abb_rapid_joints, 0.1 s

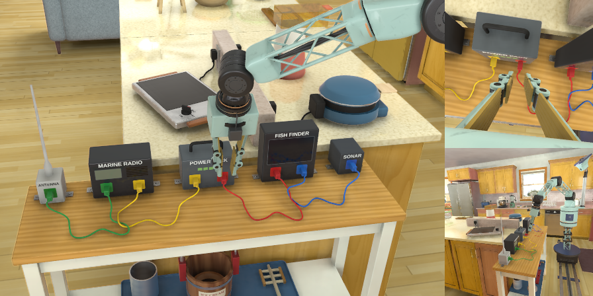R joints 23 66 53 -17 56 77, 993 -502 113, 0 -27 -96, -100 1 -1, 28. Torso joints 236. Base. Camera 1235 668 916, -16 -83 -53, -98 19 1
MoveAbsJ [23.2,66.0,52.8,-17.2,55.9,76.5], vmax, fine, tool0;
g_MoveTo 28.2;
Set_torso [235.8];
Set_base [0.0,0.0,0.0];

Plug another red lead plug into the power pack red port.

MoveAbsJ [21.8,63.7,54.0,-17.0,58.0,77.4], vmax, fine, tool0;
g_MoveTo 60.2;
